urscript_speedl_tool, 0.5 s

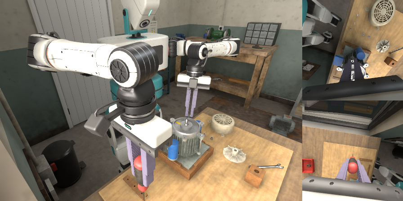R -28 337 255, 0 100 0, -71 0 71, 28. L 157 410 611, -7 98 -20, 96 2 -27, 10. Base. Camera 597, -1 49 87, 100 2 0

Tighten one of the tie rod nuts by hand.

speedl(in_tool([0.000, 0.000, 0.000, 0.00, 0.00, 0.00]), a=5) # right
rq_move(254) # right
speedl(in_tool([-0.001, -0.002, -0.002, 0.00, 0.00, 0.00]), a=5) # left
rq_move(205) # left
set_base([0.000, 0.000, 0.000])
